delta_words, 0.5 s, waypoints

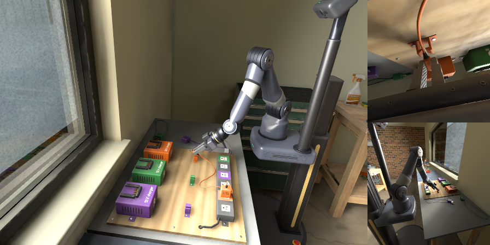R 90 629 1035, -72 69 10, -14 -1 -99, 12. Base. Camera 693, 2 41 91, 100 -4 0

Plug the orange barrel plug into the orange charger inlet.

R left 35 down 16 away 5 tipnear 1 tipright 7 close 12
